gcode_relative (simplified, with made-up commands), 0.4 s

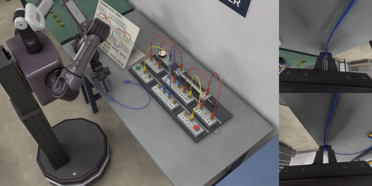R 307 -126 31, -7 -65 -76, 99 -12 1, 12. L 332 317 25, -28 63 -72, -91 -40 -1, 12. Base. Camera -75 -1072 1333, 32 50 -80, 81 -58 -4

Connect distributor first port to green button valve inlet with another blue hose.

T1 G91 G1 X-1.1 Y-11.8 Z55.9 A10.2 B-7.1 C-7.3 S0.4
T2 G91 G1 X20.2 Y-32.9 Z23.0 A-10.9 B-8.7 C5.3 S0.3
